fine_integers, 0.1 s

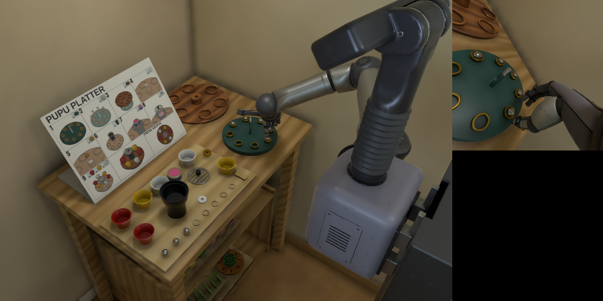R 474 -391 73, 0 0 -100, 26 -96 0, 31, tips 12 18 105, 20 62 105, 5 60 105, -8 34 54. Base. Camera -53 555 975, 44 -59 -68, -80 -60 0
47424,-39128,7294,31115,4180,-22,3065,1213,1781,10484,2033,6167,10513,544,6046,10497,-802,3366,5421,0,0,0

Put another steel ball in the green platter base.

47247,-35748,12635,31113,4302,-70,3065,1233,1792,10487,2035,6131,10517,539,6001,10495,-803,3375,5458,0,-4,1
